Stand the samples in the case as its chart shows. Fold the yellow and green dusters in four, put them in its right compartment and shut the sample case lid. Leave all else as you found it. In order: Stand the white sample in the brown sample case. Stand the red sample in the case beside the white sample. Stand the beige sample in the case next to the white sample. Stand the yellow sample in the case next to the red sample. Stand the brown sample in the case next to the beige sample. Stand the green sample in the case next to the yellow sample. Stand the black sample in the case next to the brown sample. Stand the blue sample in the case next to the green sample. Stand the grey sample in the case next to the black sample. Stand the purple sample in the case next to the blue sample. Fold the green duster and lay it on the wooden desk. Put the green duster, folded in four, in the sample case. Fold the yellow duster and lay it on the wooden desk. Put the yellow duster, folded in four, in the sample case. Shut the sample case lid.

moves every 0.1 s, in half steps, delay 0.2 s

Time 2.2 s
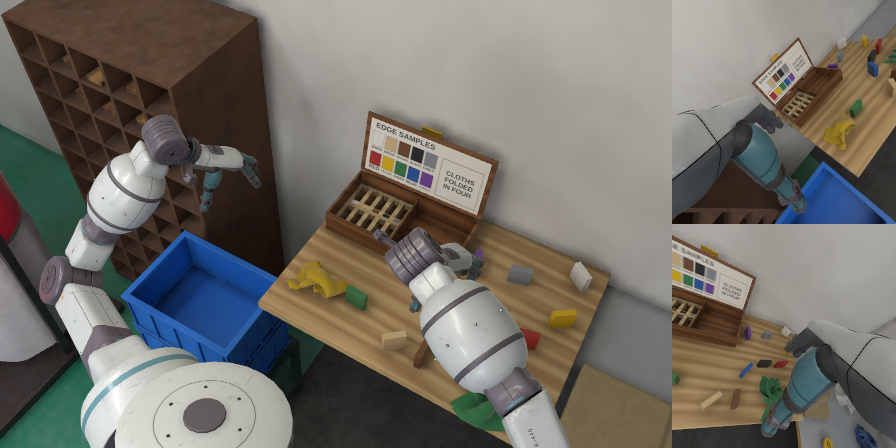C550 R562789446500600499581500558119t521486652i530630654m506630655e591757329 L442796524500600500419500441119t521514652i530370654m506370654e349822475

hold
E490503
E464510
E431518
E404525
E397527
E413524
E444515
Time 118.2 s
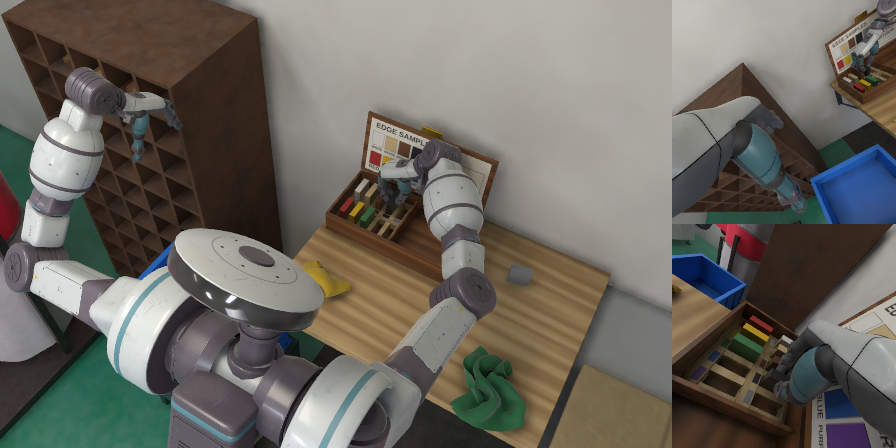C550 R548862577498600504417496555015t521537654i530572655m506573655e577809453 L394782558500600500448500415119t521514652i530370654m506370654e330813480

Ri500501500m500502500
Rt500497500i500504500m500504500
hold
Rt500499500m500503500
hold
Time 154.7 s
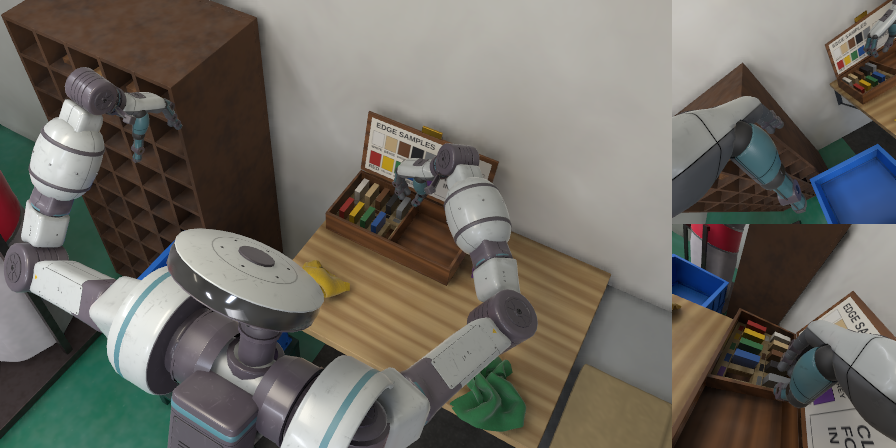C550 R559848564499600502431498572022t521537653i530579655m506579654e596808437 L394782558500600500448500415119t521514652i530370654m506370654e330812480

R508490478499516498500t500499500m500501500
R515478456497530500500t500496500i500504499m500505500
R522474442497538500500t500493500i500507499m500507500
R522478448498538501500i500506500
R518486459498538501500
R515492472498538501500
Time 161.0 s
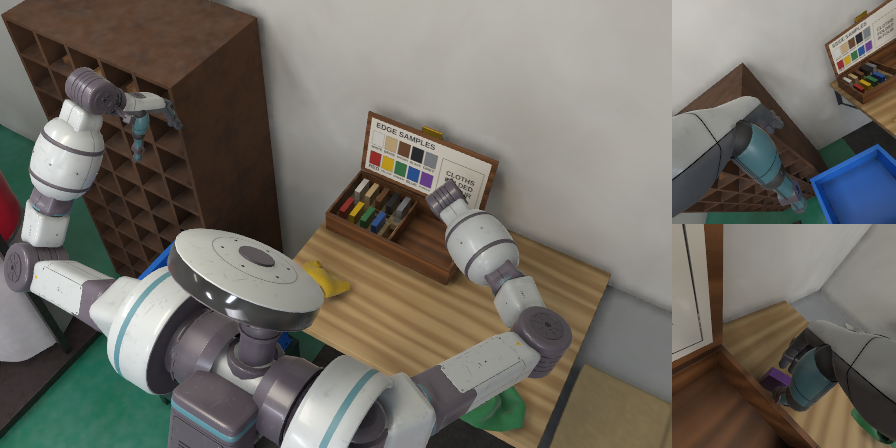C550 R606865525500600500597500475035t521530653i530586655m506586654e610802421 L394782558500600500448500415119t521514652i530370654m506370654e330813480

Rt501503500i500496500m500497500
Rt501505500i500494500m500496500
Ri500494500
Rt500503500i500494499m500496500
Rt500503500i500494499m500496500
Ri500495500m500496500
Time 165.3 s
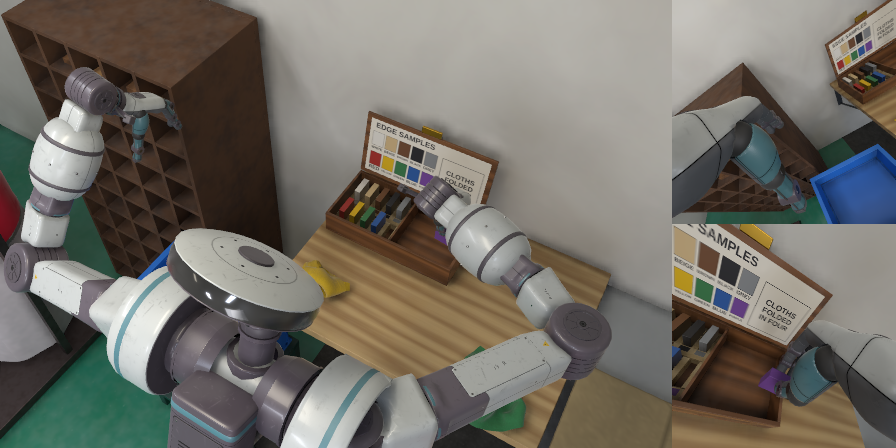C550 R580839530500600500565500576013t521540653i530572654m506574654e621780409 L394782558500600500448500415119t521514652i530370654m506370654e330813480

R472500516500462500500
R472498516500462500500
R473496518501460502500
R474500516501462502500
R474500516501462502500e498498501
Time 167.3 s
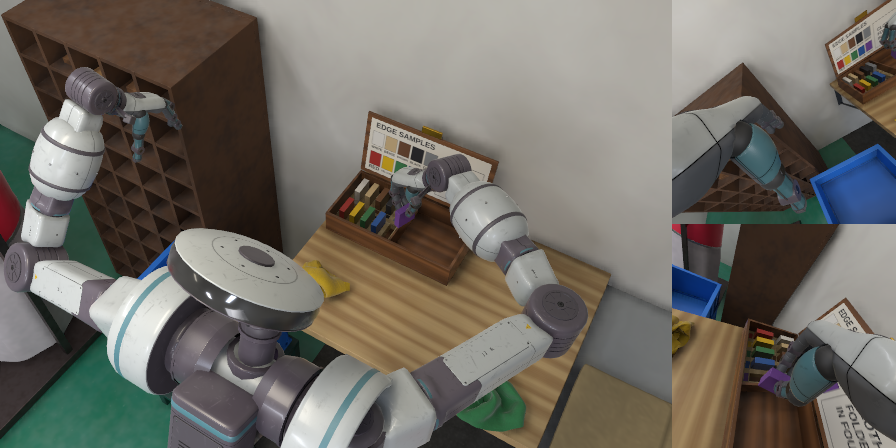C550 R552839548500600501437500578013t522540653i530572654m506574654e612784424 L394782558500600500448500415119t521514652i530370654m506370654e330812480

R464542525500464503500
R467560523503472503500
R476570518501482502500
R488562507501490502500
R495544504
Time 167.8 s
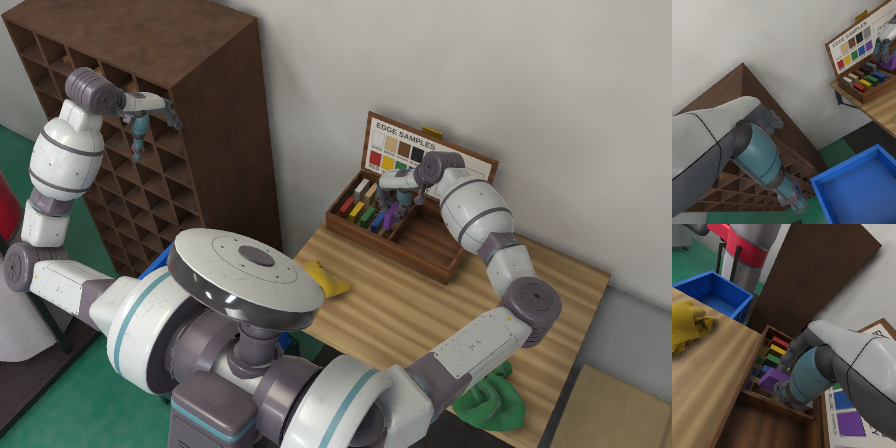C550 R545849553498600501419497559013t522540653i530572654m506574654e605791433 L394782558500600500448500415119t521514652i530370654m506370654e330812480

R502524499e499506498
R502510499
hold
hold
hold
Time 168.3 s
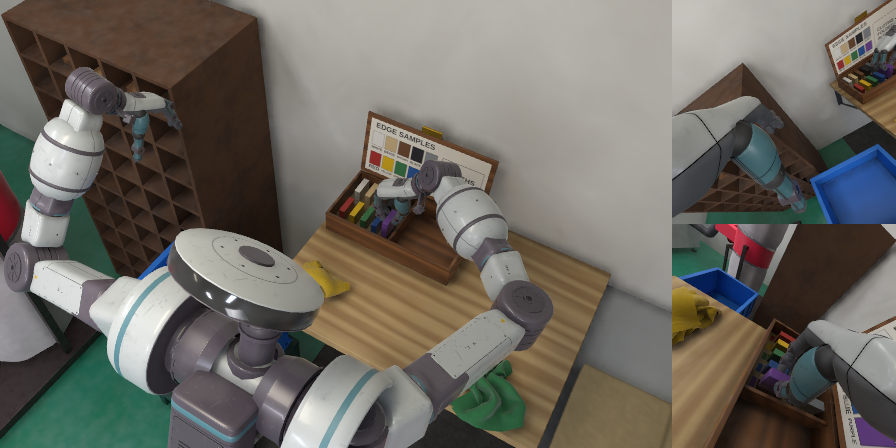C550 R544857554497600501418497557013t522540653i530572654m506574654e602797434 L394782558500600500448500415119t521514652i530370654m506370654e330812480

R500500500
R500504500
R500506500
R503508500
R503506500
R500506500
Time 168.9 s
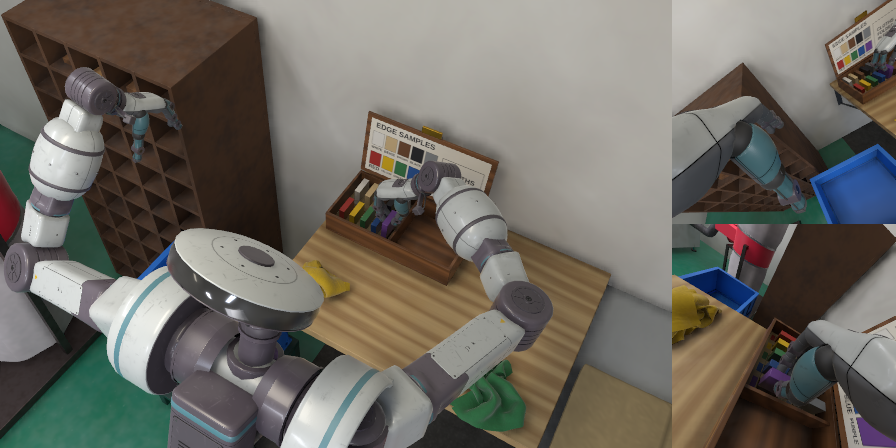C550 R544858554497600501418497557013t522540653i530572654m506574654e602797434 L394782558500600500448500415119t521514652i530370654m506370654e330812480

R499506498
R499506498
R500508500
R500508500
R500508500
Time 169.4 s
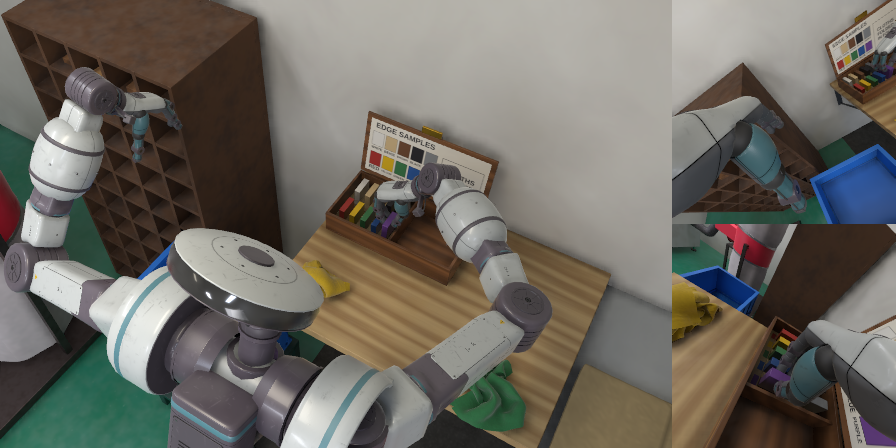C550 R544860554497600501418497557013t522540653i530572654m506574654e602798434 L394782558500600500448500415119t521514652i530370654m506370654e330812480

R500506500
hold
hold
hold
Rt502512497i499491497m500496499
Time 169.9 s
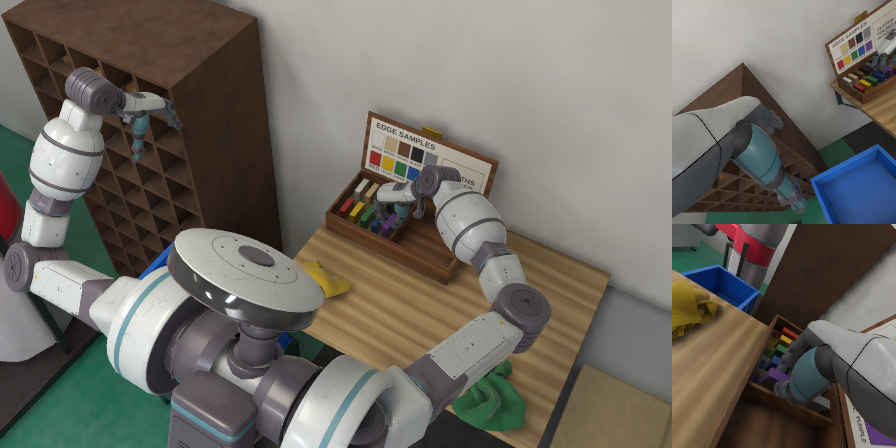C550 R545861554497600501418497557013t522540653i530572654m506574654e602799434 L394782558500600500448500415119t521514652i530370654m506370654e330812480

Rt501504499i500497499m500499499
Rt500499500i500501500m500501500
hold
Rt500499500i500501500m500501500
Rt500499500m500501500
Rt500497500i500502500m500503500
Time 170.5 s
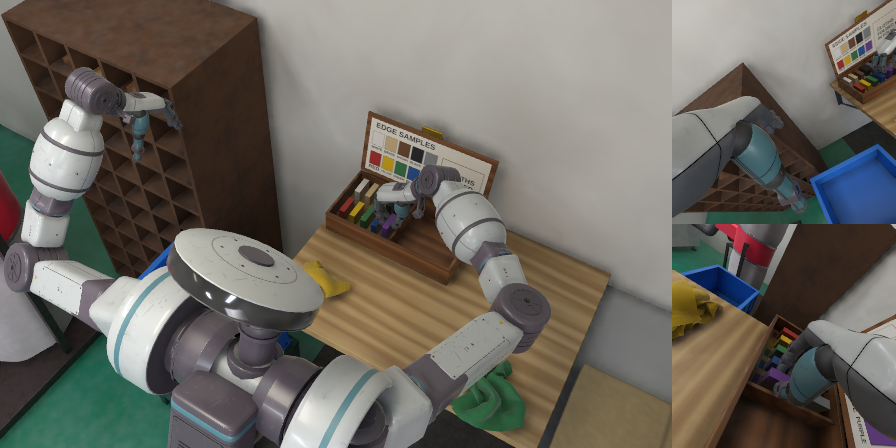C550 R544861554497600501418497557016t522538653i530574655m506575654e602799434 L394782558500600500448500415119t521514652i530370654m506370654e330812480

hold
Rt500496500
hold
hold
Rt500496501
hold
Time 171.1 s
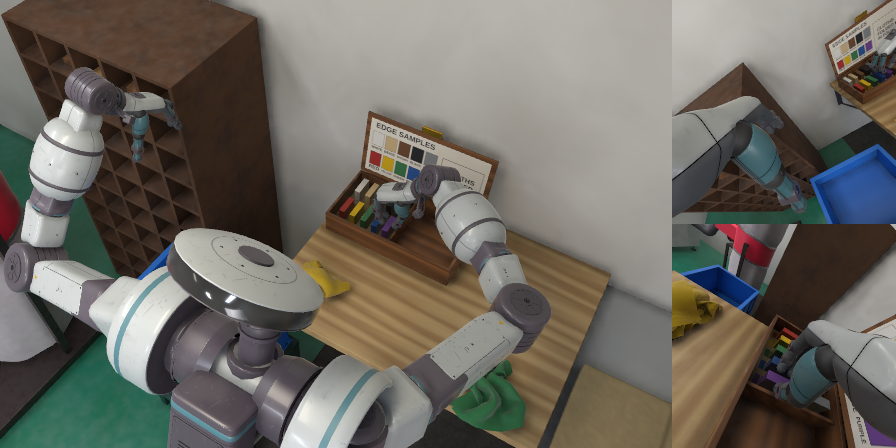C550 R544861554497600501418497557020t522537653i530576655m506578654e602799434 L394782558500600500448500415119t521514652i530370654m506370654e330812480

hold
R500490500t500496501
R500476500t501495501
R500456500
R497442497t500501500i500503500
R496436495t499504500e510464499
R495438491m500501500e512464498
R494452490e510472497
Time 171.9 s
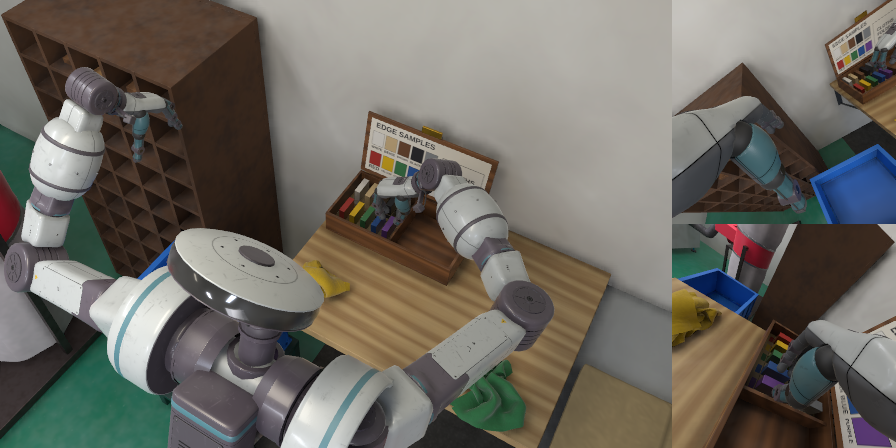C550 R544852554497600502418497557024t522533654i530578655m506578654e603794434 L394782558500600500448500415119t521514652i530370654m506370654e330812480

R495464491
R496482495
R500492500
hold
hold
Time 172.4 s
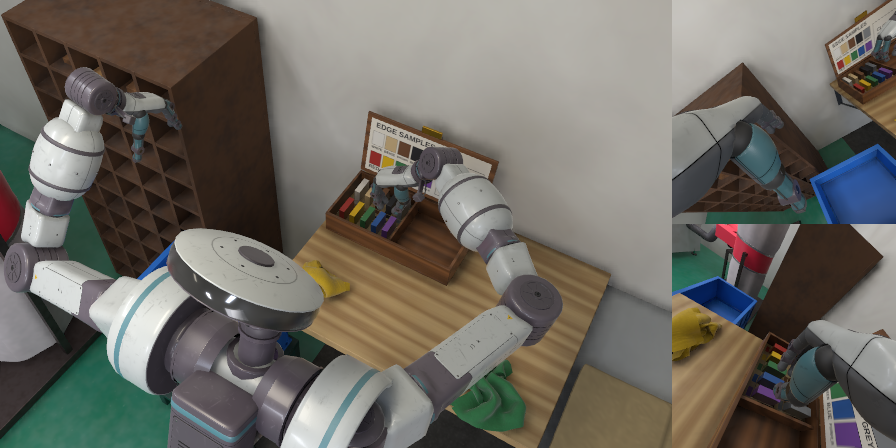C550 R543842552497600501418497557022t521537654i530579655m506579654e605790433 L394782558500600500448500415119t521514652i530370654m506370654e330813480

hold
B499498500
B494493500
B488486500
B481478500
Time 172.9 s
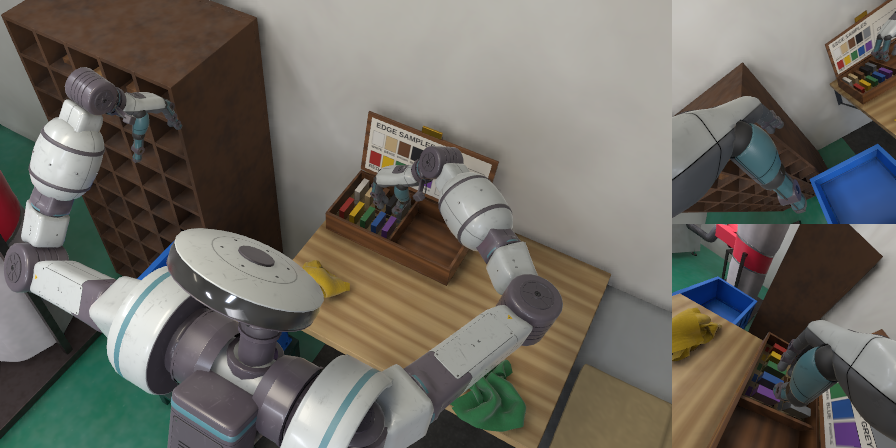C550 R543843552497600501418497557022t521537654i530579655m506579654e605790433 L394782558500600500448500415119t521514652i530370654m506370654e330812480

B476472500
B471467500
B469465500
B469465499
B471466499
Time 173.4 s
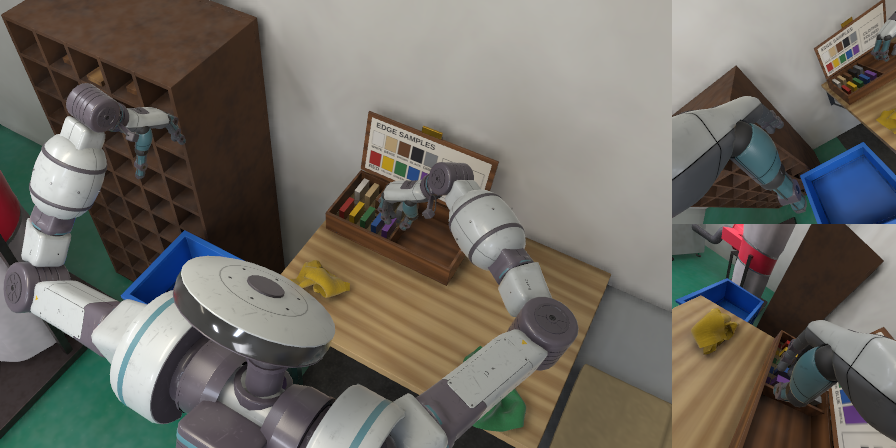C550 R549842533497600501418497557022t521537653i530579655m506579654e611790414 L400782539500600500448500415119t521514652i530370654m506370654e336812462

B474469500
B478474500
B483481500
B489488500
hold
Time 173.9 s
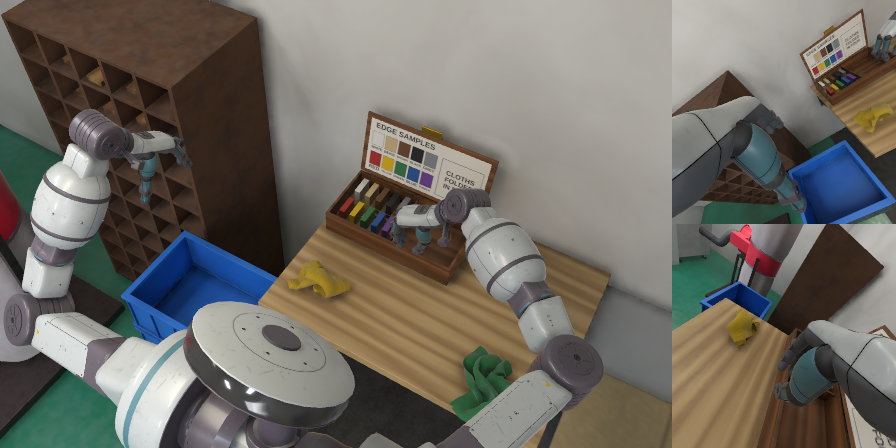C550 R555842515497600502418497557022t521537654i530579655m506579654e616790398 L406782521500600501448500415119t521514652i530370654m506370654e341813446

hold
hold
hold
hold
hold
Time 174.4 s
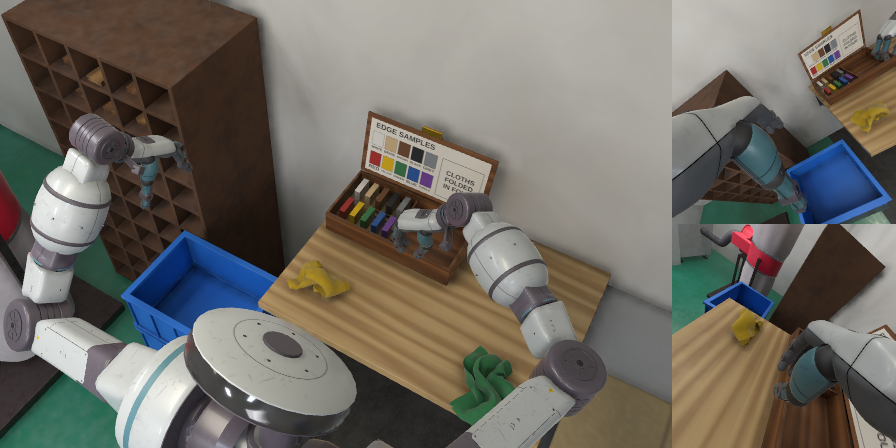C550 R555843514497600501418497557022t521537654i530579655m506579654e617790394 L406783520500600500448500415119t521514652i530370654m506370654e342813442

hold
hold
hold
hold
hold
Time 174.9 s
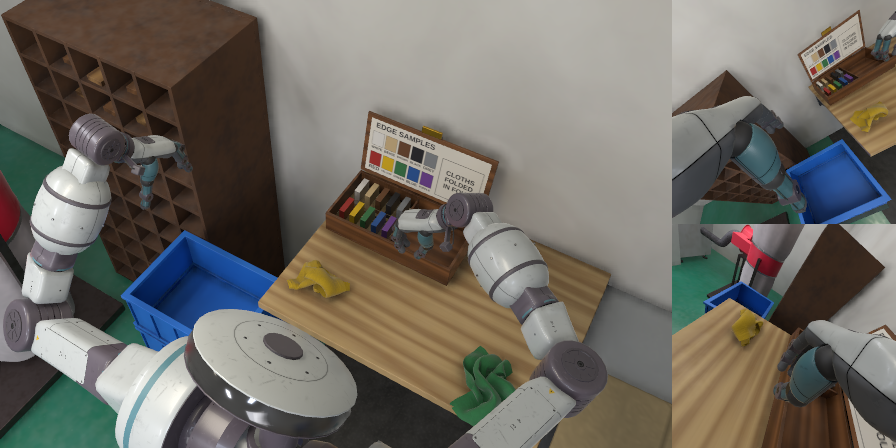C550 R555843513497600501418497557022t521537654i530579655m506579654e617790394 L406782520500600500448500415119t521514652i530370654m506370654e342813442

Le505506503
Le513514510
Le520518515
Le521520516
Le523518518
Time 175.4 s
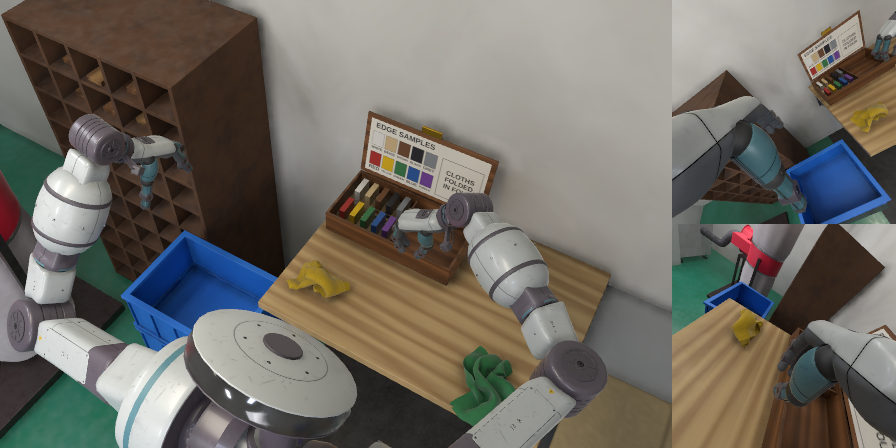C550 R555843513497600501418497557022t521537654i530579655m506579654e617790394 L406782519500600500448500415119t521514652i530370654m506370654e344815443

R503500495t500497500i500503500m500503500 L510504497t500497501i500503501m500504500
R510498487500502500500t500493500i500507500m500507500 L524508491500502500500t500493501i500507501m500507500e491492492
R519496476500504500500t500491500i500510500m500509500 L543514482500506500500t500490501i500510501m500510500e481486484
R526496465500508500500t500493500m500507500 L559520471500508500500t500489500i500510500m500511500
R531498456500508500500 L575528465500510500500t500490500i500510500m500511500
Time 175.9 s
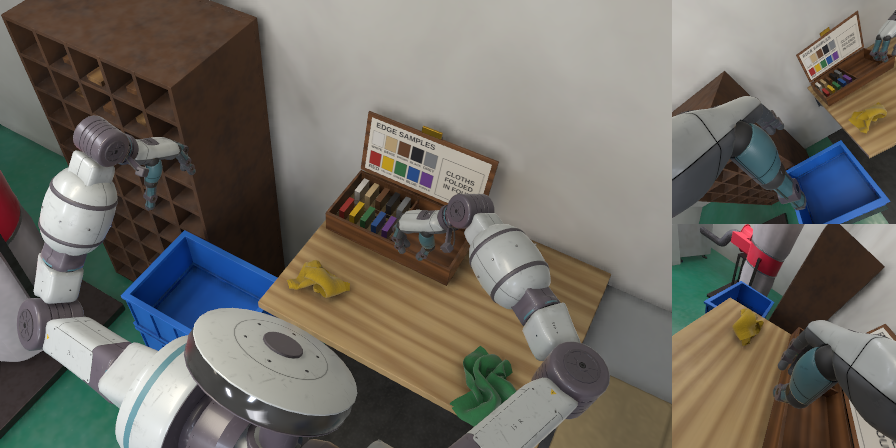C550 R556842512497600501418497558031t521532654i530584655m506584654e618790393 L409783519500600500447500415113t522509653i530376655m506375654e347817445

R537498451500510500500 L588534465500510500500t500489500i500510500m500511500
R540496448500510500500 L594536463500510500500t500489500i500511500m500511500
R540496448498510501500e538490439 L596536461499510498500t500489500i500510500m500511500
R539496447498510501500 L594536460499512498500t500489500i500511500m500511500
R539496447498510501500 L594534460500512497500t500489500i500511500m500511500
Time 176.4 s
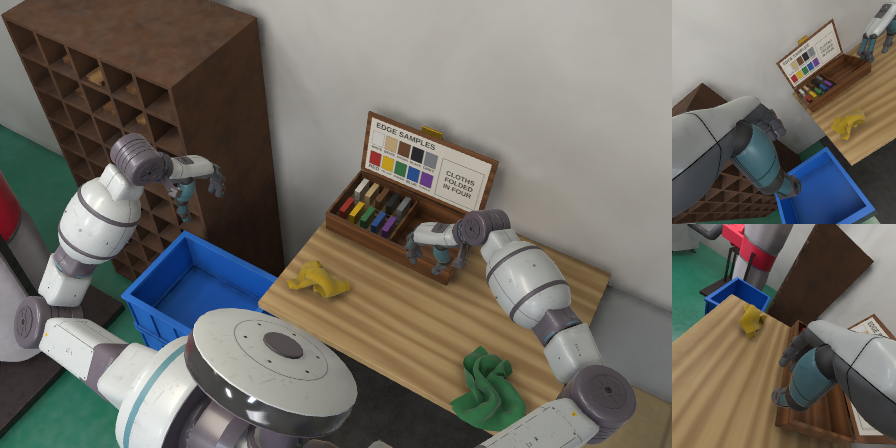C550 R565841500498600502423497564041t521527653i530590655m506589654e626789381 L429791510499600501440500420079t522492653i530393655m506392654e346816444

R539494447500510500500 L594534460500512497500t500490500i500511500m500511500
R540496445499508498500 L597536460499512498500t500491500i500505500m500506500
R541496447499508498500e525488440 L596536461499512498500t500493500i500505500m500505500
R540496448498510501500e524488438 L596534461500512497500t500498500i500504500m500504500e513468531
R540496448498510501500e522490437 L596534461500510497500t500498500e527482538
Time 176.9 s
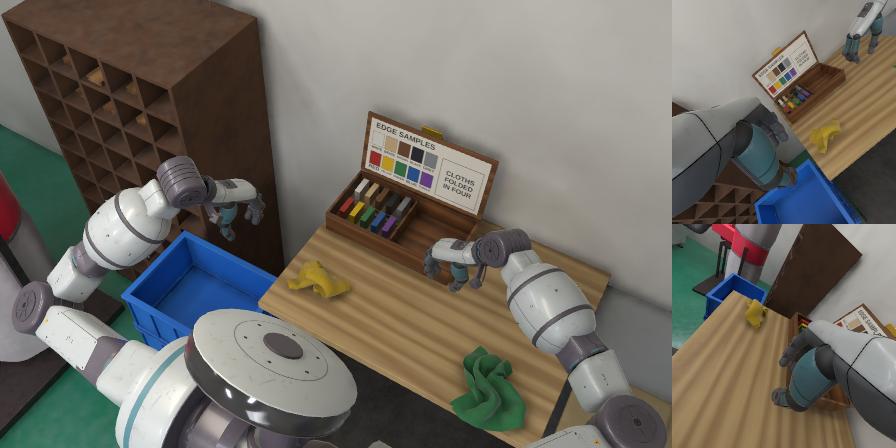C550 R576840485499600502429498571041t521527653i530590655m506589654e635787362 L455801499498600500432499427048t522476653i530407655m506407654e346808450

R539496447498510501500e520494436 L597536460500510497500t500497499i500504499e546506548
R540496448499510498500e517492436 L598534462500512497500t501488498i500508498m500504499e562526552
R540498448499510498500e517492436 L598536462500512497500t500501500i500501500m500501500e575542552
R540494448500510500500e514490436 L596534461500512497500t500502501i500498501m500499500e587550550
R539496447498510501500 L595538457499512498500t499505501
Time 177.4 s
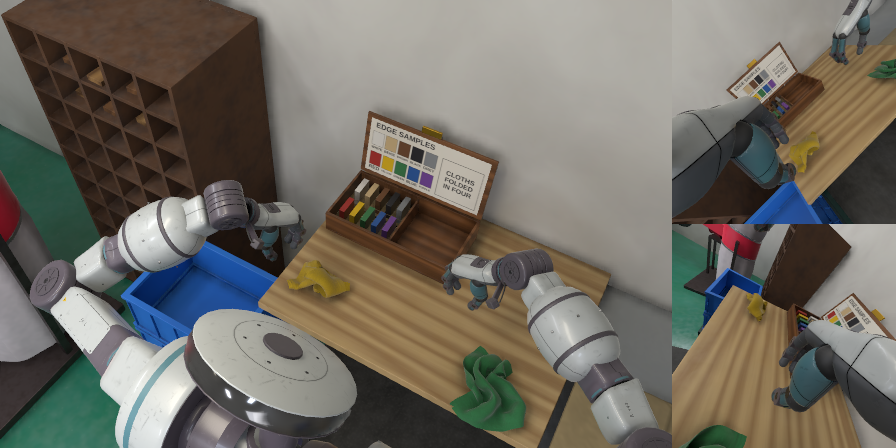C550 R586839472499600501436498577041t521527654i530590655m506589654e640784346 L479810489499600501425500434034t522468652i530415654m506413654e359809462

R539496447498510501500 L593536456499512498500i500498500m500499500
R537498445500510500500 L593534456500512500500
R537502445500510500500 L592536454500512500500
R536502444499510498500 L589536451502510499500
R533504443497510500500e503488435 L588538449502510499500
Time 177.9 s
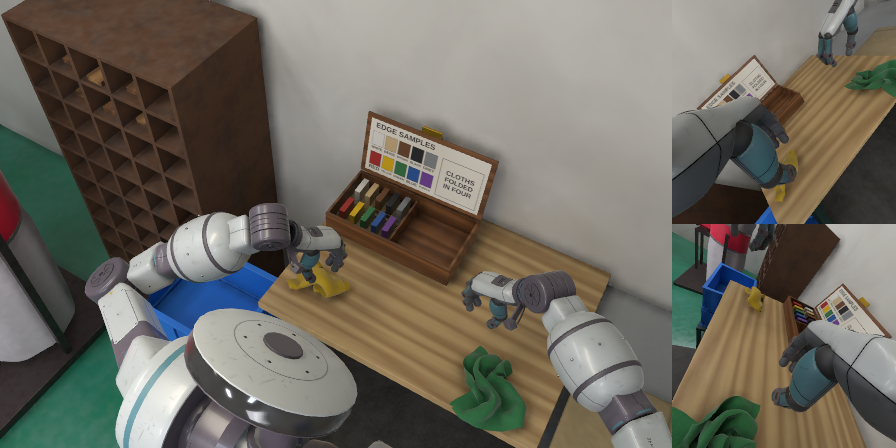C550 R596839458499600502444498582041t521527654i530590655m506589654e643783329 L503819479499600500419499442042t521473653i530411655m506411654e383824472

R532506442500510500500e500488435 L587538448500512500500
R530508443500510500500e499492433 L588536447500512500500
R531510440500510500500e497492432 L587538445500512500500
R529510441498510501500 L586538444502512499500
R528512440499510498500 L583538443500512497500
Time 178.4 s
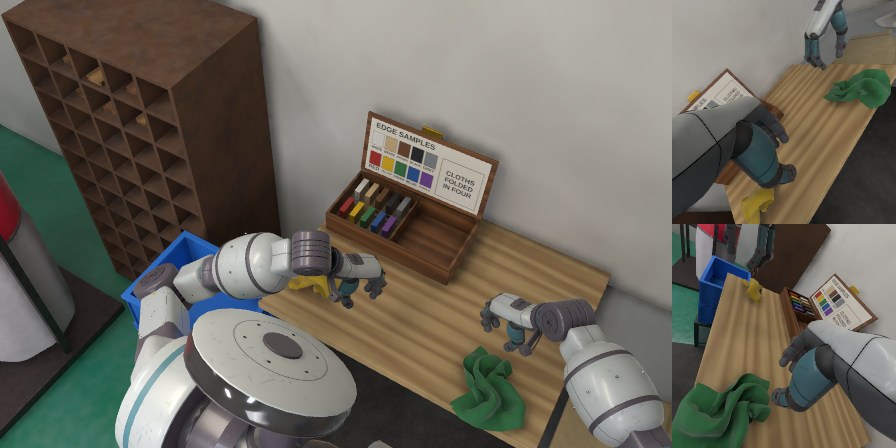C550 R603840445499600501450499587041t521527654i530590655m506589654e643781315 L523828467499600500414499449042t521473653i530411654m506411654e403833475

R524516441499510498500 L582538442499510498500
R522518439500510500500 L580538440500510500500
R521518441498512501500 L582538439502512499500
R521520441498510501500 L582538439502512499500
R519522442500510500500 L582538439499512498500
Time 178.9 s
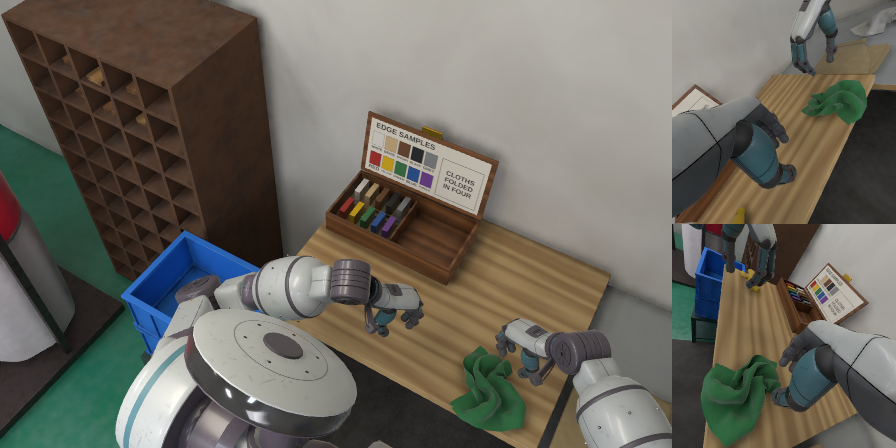C550 R609844430500600501458499591041t521527654i530590655m506589654e641780298 L544838452499600500410499457042t521473653i530411654m506411654e426842473

R518522441500510500500 L582538439499510498500
R516522442499510498500 L576536441500510497500
R514518449499508498500 L568532448502510499500e560514478
R512516458500506500500 L555526459502508499500e545508483
R510512471500506500500 L542520470499506498500e534506487
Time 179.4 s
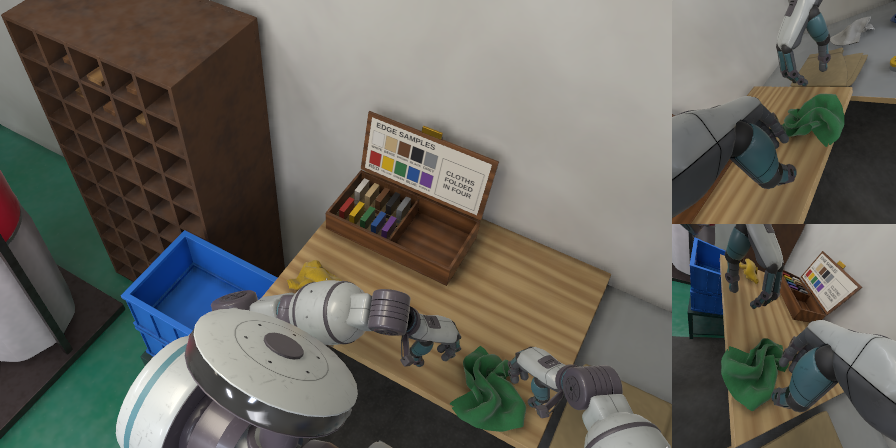C550 R614849416500600500467500594041t521527654i530590655m506589654e637778282 L564847438500600500406500466042t521473653i530411654m506411654e446849467

R506508482 L526514481499504498500
hold
hold
hold
hold
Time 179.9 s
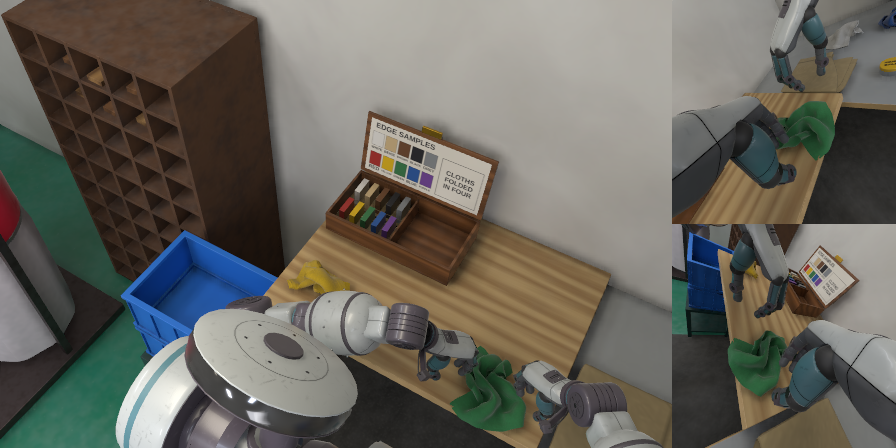C550 R616851410500600500470500595041t521527654i530590655m506589654e634776275 L572851432500600500405500470042t521473653i530411654m506411654e454850465

L505508496500504500500t500498500i500502500m500502500
L511516491500512500500t500495500i500505500m500505500
L517524486500520500500
L521530485500524500500t500496500i500505500m500505500
L526538481499530498500t500496500i500504500m500504500
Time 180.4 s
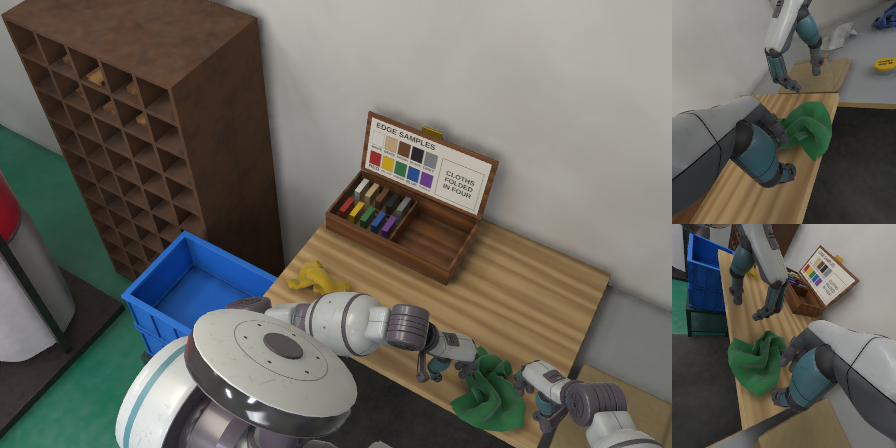C550 R616851410500600500470500595041t521527654i530590655m506589654e634776275 L574854430500600500403500477034t521469653i530415655m506415654e454851464

L528544477499534498500t500494499i500504499m500502500
L528546477499536498500t499500500i500501500
L526546478499534498500t500499500i500501500
L521548485499526498500t501491498i500506499m500504499
L515550490499516498500t500500501i500500501m500501500
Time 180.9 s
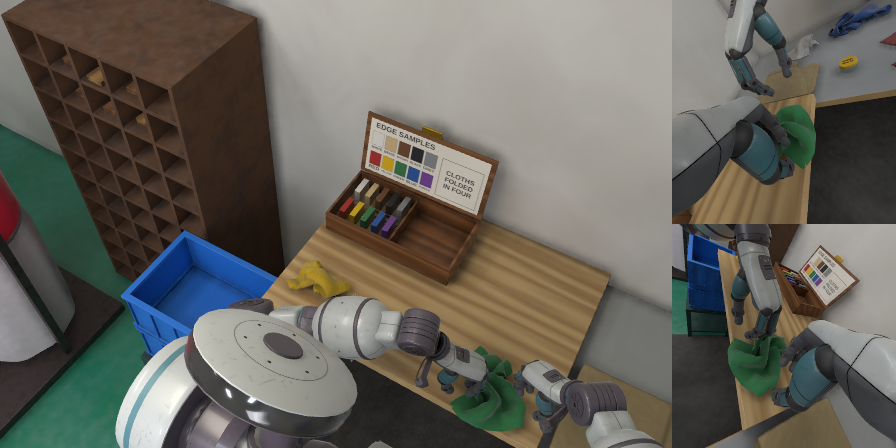C550 R616851410500600500470500595041t521527654i530590655m506589654e634776275 L580864425500600500400500505027t521466653i530419654m506418654e455851463

L506546495i500499500
L502534499t499505501
L500520500t500502500
Li500499500
hold
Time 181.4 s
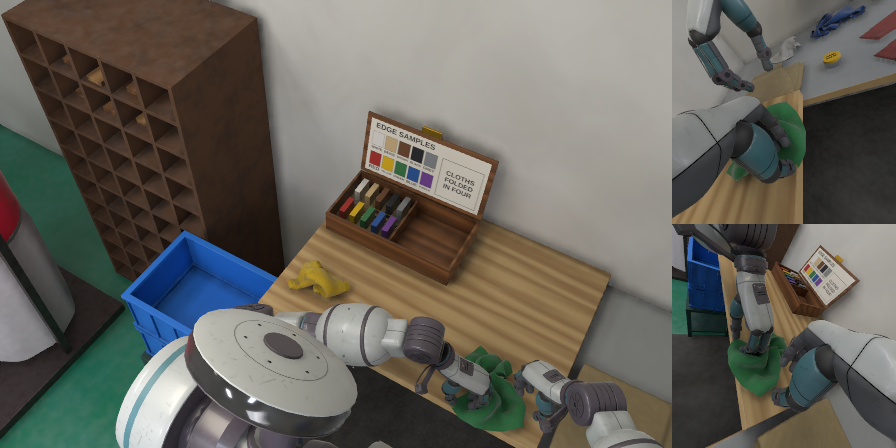C550 R616851410500600500470500595041t521527654i530590655m506589654e634776275 L582874424500600500401500513025t521465653i530420654m506419654e454854461

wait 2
L500504500
L500506500
L500508500
L500506500
L500506500
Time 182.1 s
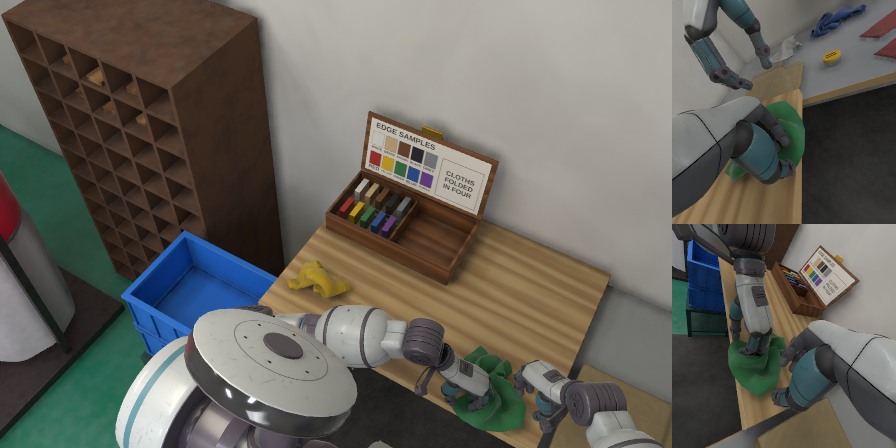C550 R616851410500600500470500595041t521527654i530590655m506589654e634776275 L582875424500600500401500512026t521465653i530419654m506419654e453854461

L500506500
L500508500
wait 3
L500506500500500503500
L500506500501500504500
L500506500502500506500
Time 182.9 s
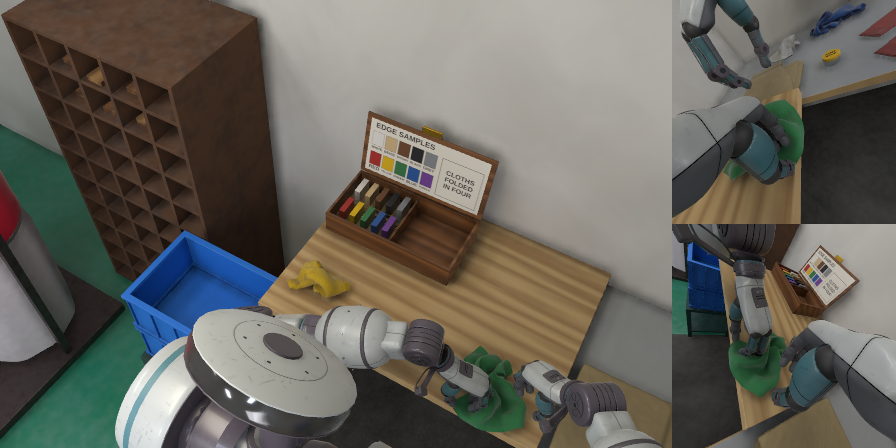C550 R616851410500600500470500595041t521527654i530590655m506589654e634776275 L582875424499600500401499512026t521465653i530419654m506419654e454854461

L500508500i500500501
Lm500499501
L498506501500500503500i501500501
hold
L500508500
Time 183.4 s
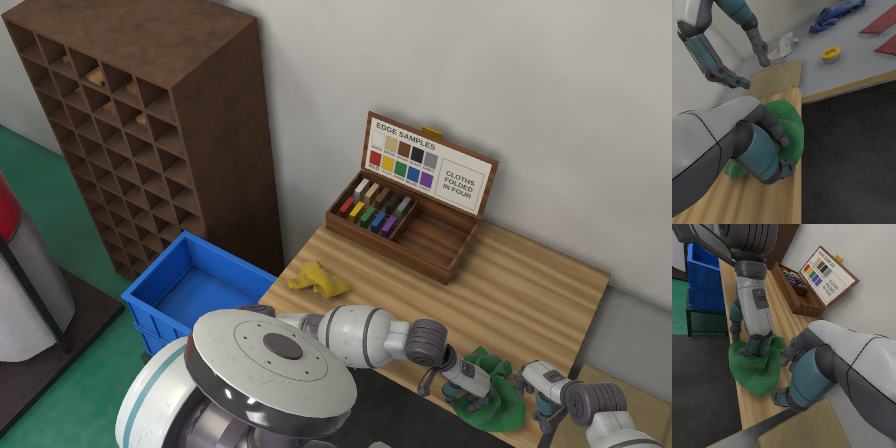C550 R616851410500600500470500595041t521527654i530590655m506589654e634776275 L583875423498600501401498512026t521465653i530419655m506419655e455854461

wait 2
Li500499500m499499500
hold
Lt500498500i500503500m500502500
Lt500495500i500505500m500506500
Li500506500
Lt500495500i500506500m500506500
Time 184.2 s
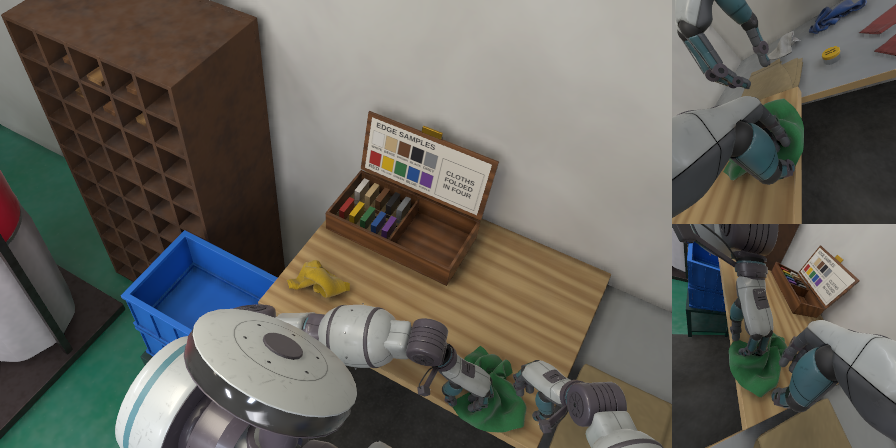C550 R616851410500600500470500595041t521527654i530590655m506589654e634776275 L583875424497600500401497512023t521464653i530421655m506421655e455854461

L498506501t500496500i500506500m500506500
Lt500496500i500506500m500506500
Lt500496500i500506500m500506500
Lt500496500i500506500m500506500
Lt500495500i500506500m500506500
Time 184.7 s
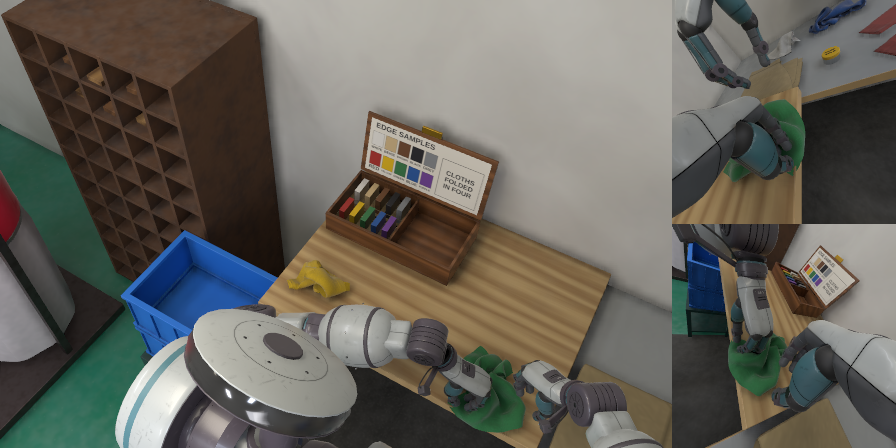C550 R616851410500600500470500595041t521527654i530590655m506589654e634776275 L583875424497600500401497512008t522457653i530429655m505429655e455854461

Lt500495500i500507499m500506499
L499508498t500495500i500506499m500506499
Lt500495500
Lt500494500
L500506500t500493499
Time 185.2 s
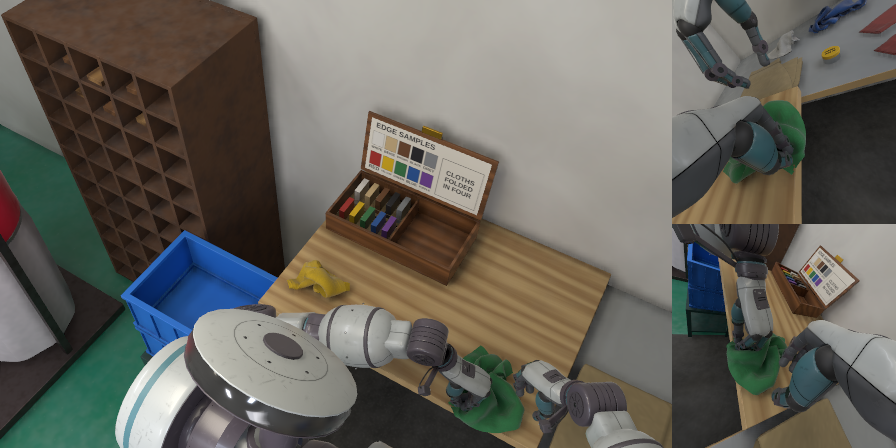C550 R616851410500600500470500595041t521527654i530590655m506589654e634776275 L582875424497600500401497512000t522452654i530437655m505438654e455854461

Lt501492497i499506498m501502499
Lt502480492i499514494m501506497
Lt504469486i498522490m501510495
Lt504468485i498523489m501509495
hold
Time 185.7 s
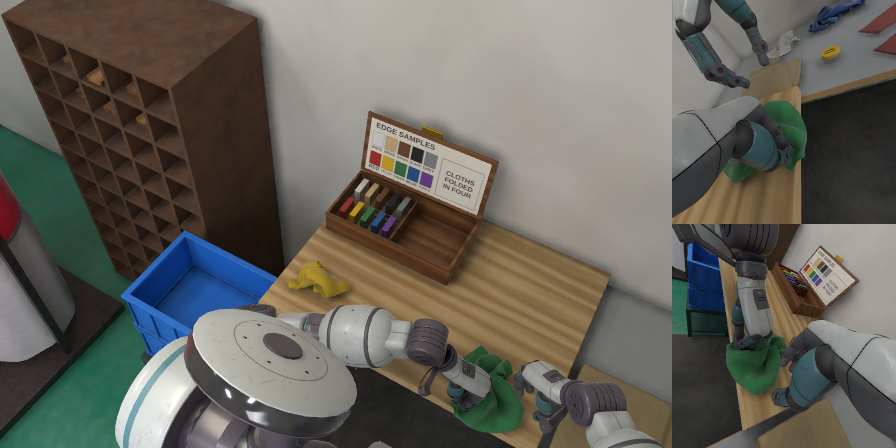C550 R616851410500600500470500595041t521527654i530590655m506589654e634776275 L583875424496600501401496512000t521448653i531438655m506442653e456854461

L499506498t505469486i497522490
hold
hold
L499508498
hold
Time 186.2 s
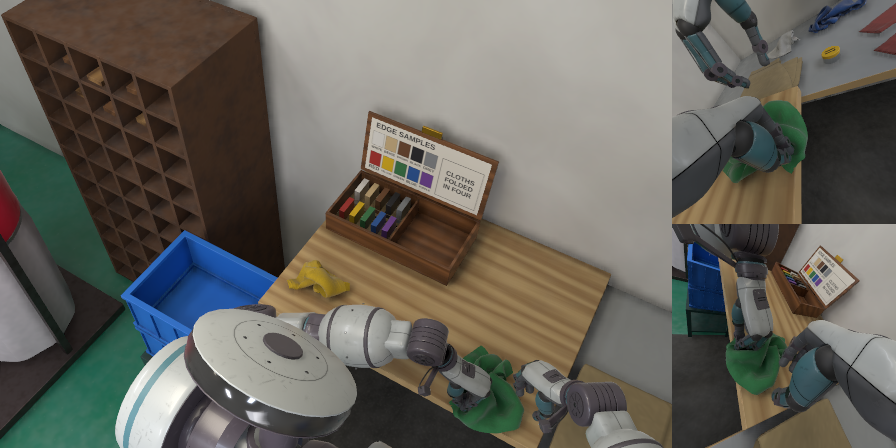C550 R616851410500600500470500595041t521527654i530590655m506589654e634776275 L582875424497600500401497512000t521448653i531438655m507442653e455854461

L499506498
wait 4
L499508498
hold
hold
L500506500
hold
hold
hold
L500500500
L499498498
L499494498
L499488498
L500480500
L500478500
